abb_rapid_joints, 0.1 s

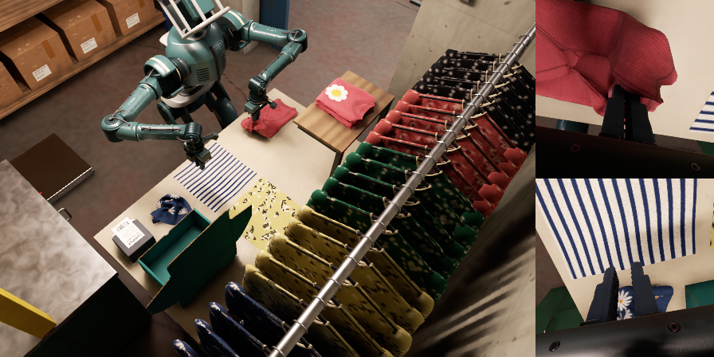R joints 105 76 -99 115 95 -93 -51, 391 -354 153, 1 0 -100, 100 -1 1, 16. L joints 97 21 -99 111 94 -80 89, 367 19 105, 0 -3 -100, 0 -100 3, 4. Torso joints 344. Base. Camera 1178 -892 1501, -33 42 -84, 76 65 3
T_ROB_R: MoveAbsJ [105.1,75.7,-99.1,114.6,95.1,-93.1,-50.8], vmax, fine, tool0;
T_ROB_R: g_MoveTo 15.5;
T_ROB_L: MoveAbsJ [97.3,21.2,-98.5,111.3,94.3,-80.4,89.4], vmax, fine, tool0;
T_ROB_L: g_MoveTo 3.7;
Set_torso [343.6];
Set_base [0.0,0.0,0.0];

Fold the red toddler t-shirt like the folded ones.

T_ROB_R: MoveAbsJ [105.0,75.7,-99.2,114.7,95.0,-93.0,-50.7], vmax, fine, tool0;
T_ROB_L: MoveAbsJ [97.0,27.9,-97.1,115.4,94.3,-78.8,86.9], vmax, fine, tool0;
T_ROB_L: g_MoveTo 0.0;
Set_base [-0.1,-0.2,0.0];
